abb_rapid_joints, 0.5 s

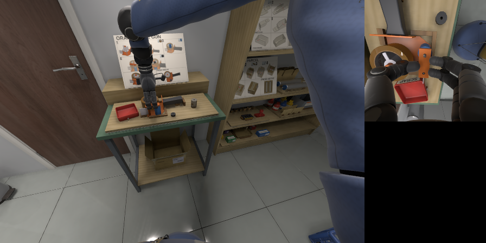R joints 125 2 -110 95 -68 33 -12, 689 186 86, 0 0 -100, -97 -26 0, 18, tips 0 -23 159, 15 18 160, -15 18 161. Torso joints 447. Base. Camera 140 2 451, 75 3 -66, 4 -100 0
MoveAbsJ [124.8,2.0,-109.8,95.3,-68.2,32.6,-11.5], vmax, fine, tool0;
g_MoveTo 18.1;
Set_thumb [0.0,-23.0,159.2];
Set_index [15.2,17.6,160.5];
Set_middle [-15.2,17.6,160.5];
Set_torso [447.2];
Set_base [0.0,0.0,0.0];

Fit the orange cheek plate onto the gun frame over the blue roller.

MoveAbsJ [124.6,2.0,-109.8,95.4,-68.1,32.3,-11.4], vmax, fine, tool0;
g_MoveTo 17.9;
Set_thumb [0.0,-24.5,159.2];
Set_index [15.2,18.1,160.5];
Set_middle [-15.2,18.1,160.5];
